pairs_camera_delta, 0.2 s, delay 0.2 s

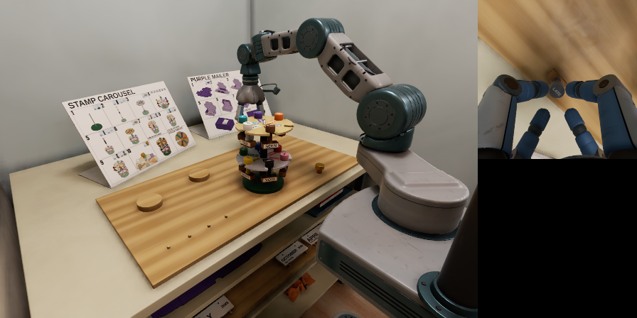R 45 -131 1047, 2 90 43, -75 30 -59, 38, tips 0 -29 158, 28 0 157, 0 28 158, -28 0 157. Base. Camera 452, -2 -90 -43

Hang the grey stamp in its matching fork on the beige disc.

position x=+1 y=+32 z=+16 rotation rx=+0.0 ry=+0.0 rz=+0.1 grip=+1 thumb thumb_x=+0 thumb_y=+0 thumb_z=+0 index index_x=+0 index_y=+0 index_z=+0 middle middle_x=+0 middle_y=+1 middle_z=+0 ring ring_x=+0 ring_y=+0 ring_z=+0 | base forward=+0 left=+0 turn_left=+0.0
